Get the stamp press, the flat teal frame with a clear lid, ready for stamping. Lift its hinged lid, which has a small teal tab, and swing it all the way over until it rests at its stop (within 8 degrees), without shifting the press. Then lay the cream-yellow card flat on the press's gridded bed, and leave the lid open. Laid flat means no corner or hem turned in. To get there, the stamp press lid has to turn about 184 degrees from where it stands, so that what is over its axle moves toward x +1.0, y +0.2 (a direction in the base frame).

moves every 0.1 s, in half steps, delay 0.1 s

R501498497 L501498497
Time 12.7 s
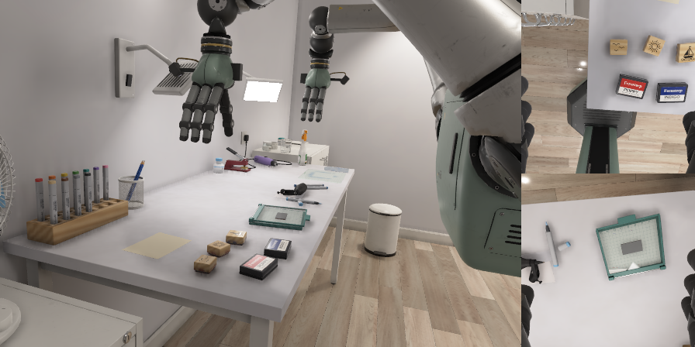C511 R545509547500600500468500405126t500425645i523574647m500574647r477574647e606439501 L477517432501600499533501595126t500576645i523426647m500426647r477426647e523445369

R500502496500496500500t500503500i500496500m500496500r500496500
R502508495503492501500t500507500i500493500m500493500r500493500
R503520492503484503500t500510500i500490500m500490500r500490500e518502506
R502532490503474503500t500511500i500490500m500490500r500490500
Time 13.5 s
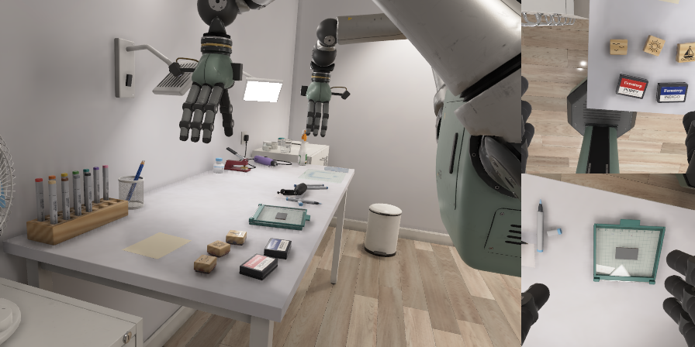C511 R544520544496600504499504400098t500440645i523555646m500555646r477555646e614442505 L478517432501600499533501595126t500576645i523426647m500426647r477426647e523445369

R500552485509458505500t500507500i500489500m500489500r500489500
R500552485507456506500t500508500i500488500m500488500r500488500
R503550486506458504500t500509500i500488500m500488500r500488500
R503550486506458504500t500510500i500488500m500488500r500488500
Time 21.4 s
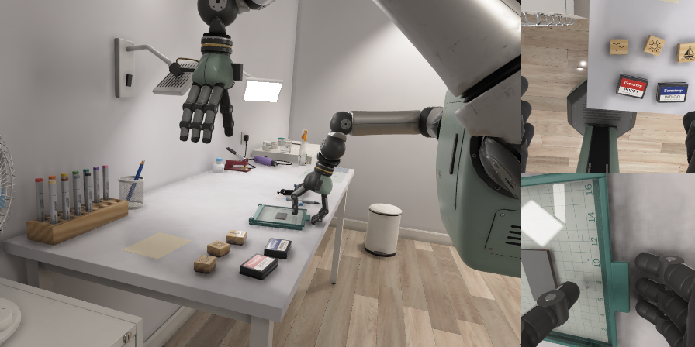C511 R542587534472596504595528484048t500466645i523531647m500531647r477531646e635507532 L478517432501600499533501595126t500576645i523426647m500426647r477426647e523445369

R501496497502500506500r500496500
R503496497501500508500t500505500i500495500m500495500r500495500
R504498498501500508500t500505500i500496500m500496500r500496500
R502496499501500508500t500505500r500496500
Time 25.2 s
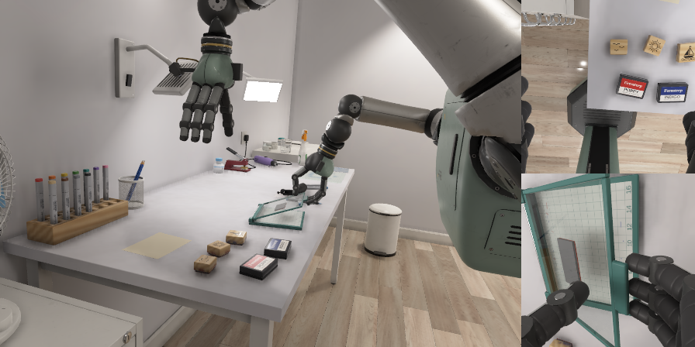C511 R540572535462592507591538484032t500474645i523524647m500524647r477524647e639508530 L478517432501600499533501595126t500576645i523426647m500426647r477426647e523445369

R501496497
hold
Re496510502 Le501502506
hold
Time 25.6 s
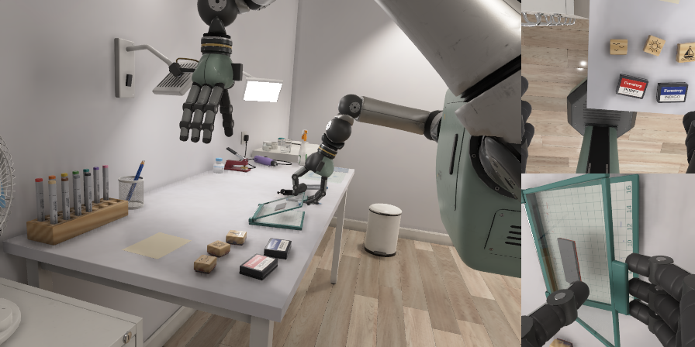C511 R540571535462592507591539484032t500474645i523524647m500524647r477524647e639510530 L478517432501600499533501595126t500576645i523426647m500426647r477426647e523445369

hold
hold
R502494499i500501500m500501500r500501500
R497484499
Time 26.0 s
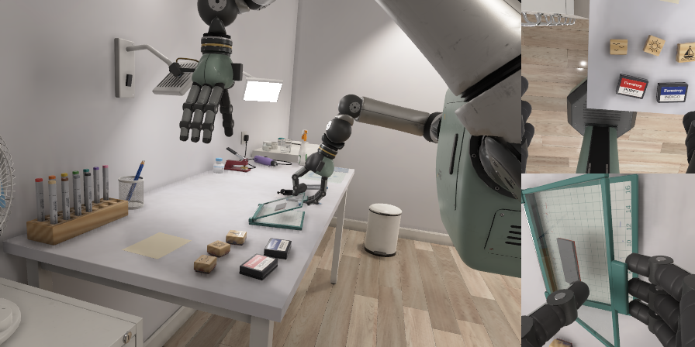C511 R540572535462592507591538484032t500474645i523524647m500524647r477524647e639511530 L478517432501600499533501595126t500576645i523426647m500426647r477426647e524445369

R491468499t500499500i500502500
R477448503m500501500
R463432505504500498500i500500499m500499500
R447426503515500496500i500499500m500499500r500499500
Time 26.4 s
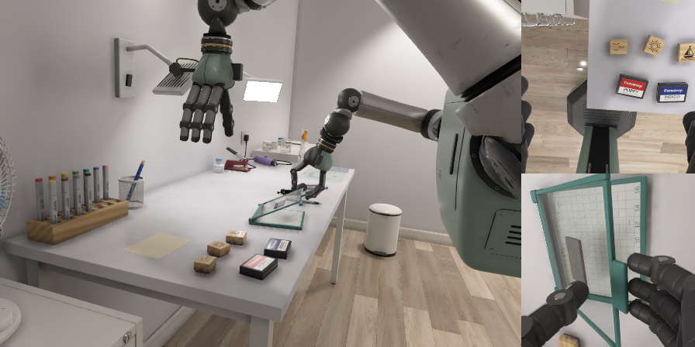C511 R537565536462592507591539484033t500474645i523525647m500525647r477525647e636508531 L478517432501600499533501595126t500576645i523426647m500426647r477426647e523445369

R435430502528500495500t500501500i500498500m500498500r500498500
R426440499534500492500i500499500r500499500e402410500
R423456494537500491500t500505499i500497499m500497499r500498499e391404488
R422468485537498489500t500508498i500496499m500496499r500497499e384400473
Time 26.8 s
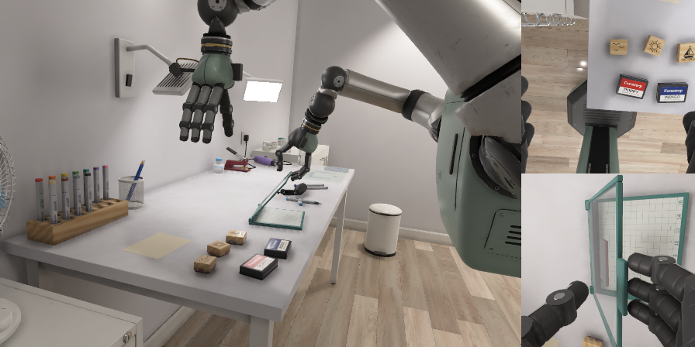C511 R524552537466591522593537491032t500474645i523525647m500524647r477524647e618493533 L478517432501600499533501595126t500576645i523426647m500426647r477426647e523445369

R427484477534494488500t500507498m500497499e383410461
R430492473534492488500t500507498i500496499m500497499r500497499e382420448
R437500470533492486500t500507498i500494499m500496499r500495499e380432438
R444508470530490483500e386454436
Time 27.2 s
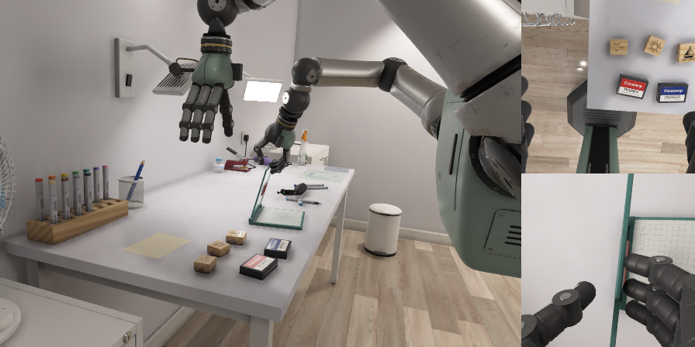C511 R507547533473585545596529503022t500481643i523522646m500520646r477521646e593473525 L477517432501600499533501595126t500576645i523426647m500426647r477426647e524445369

R449514472527488482500t500502500i500497500r500497500e396478440
R454518478527484482500t500493503i500502501m500503502r500502502
R459520485525480483500t500491503i500504501m500504502r500504502
R462520488525478483500m500504501
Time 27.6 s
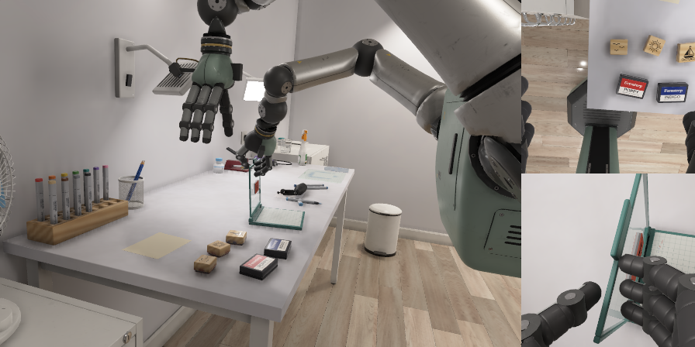C511 R495551528479577560598513517016t500484642i523518646m500518645r477518645e570466512 L477517432501600499533501595126t500576645i523426647m500426647r477426647e524444369

R461520491523478483500t500496501
R461520495523476483500t500497500i500503500m500503500r500503500
R462520499521476482500t500498500i500502500m500502500r500502500
R463524500518476481500t500496500i500503500m500503500r500504500
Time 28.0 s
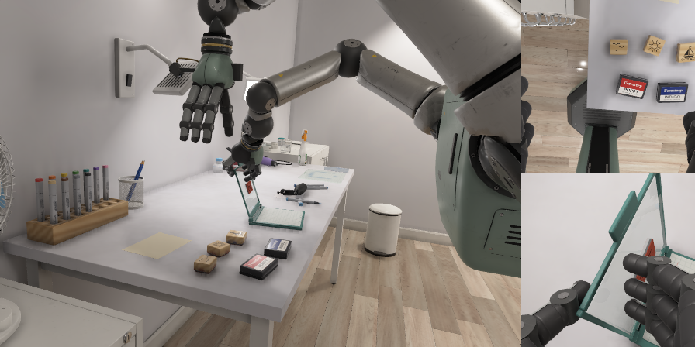C511 R486556527478568570594496534027t500477645i523522646m500522647r477522647e558468503 L478517432501600499533501595126t500576645i523426647m500426647r477426647e524444369

R464528502516474482500t500498500i500501500m500502500r500502500
R467528505514472481500t500496500i500503500m500504500r500504500
R468528507511472480500i500502500m500502500r500502500
R472526510511472480500t500495500i500504500m500504500r500503500
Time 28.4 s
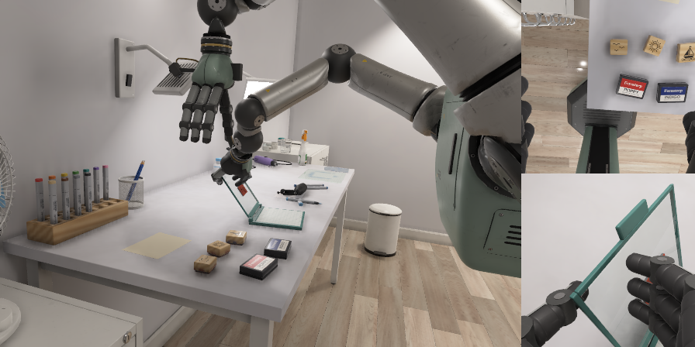C511 R478562528473563573584478550034t500473645i523524646m500525647r477525647e551473498 L477517432501600499533501595126t500576645i523426647m500426647r477426647e524444369

R475528508511472480500t500497500i500502500m500501500e491534508
R478528505511472480500t500495500i500504500m500503500r500503500e494542518
R481528506511474480500t500497500i500502500e496540517
R485524504512476482500t500496500i500503500m500503500r500503500e495538513
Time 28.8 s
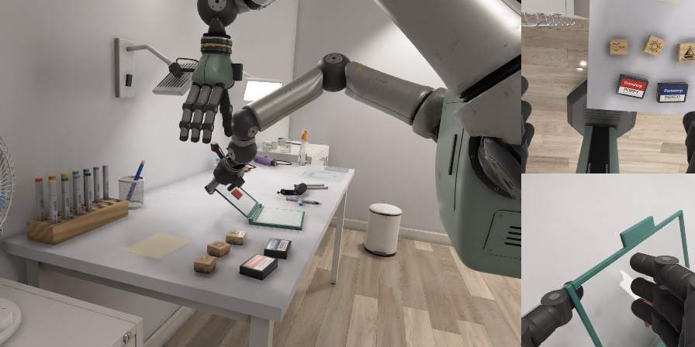C511 R471569530468562572567461563041t500469645i523528647m500527647r477528647e549479500 L478517432501600499533501595126t500576645i523426647m500426647r477426647e524445369

R486522504512478482500m500503500e496534511
R488520503512478482500i500502500m500502500e498532512
R490516502511480485500i500502500r500502500e501530513
R491518499511480485500m500501500e500530511
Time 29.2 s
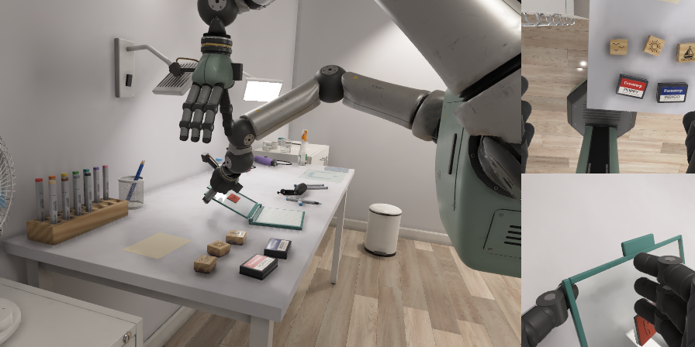C511 R468574531464560572549447569048t500465645i523530647m500531647r477530647e548486502 L477517432501600499533501595126t500576645i523426647m500426647r477426647e524444369

R493516499510480483500e499528509
R493514499509482485500t500501500e499528509
R495514498509484485500t500502500e502530510
R495510498508486488500e501526508
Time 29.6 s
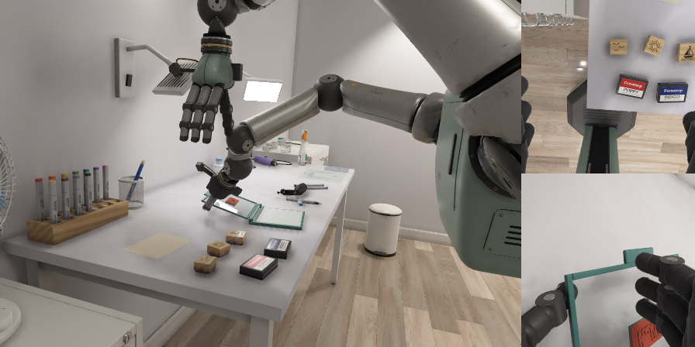C511 R465579532462559571531436570050t500464645i523532647m500531647r477532647e549492505 L478517432501600499533501595126t500576645i523426647m500426647r477426647e524445369

R497510497508486488500i500501500m500501500e501526508
R497510497507488491500t500502500
R498508496507490491500t500502500
R498506496508490492500
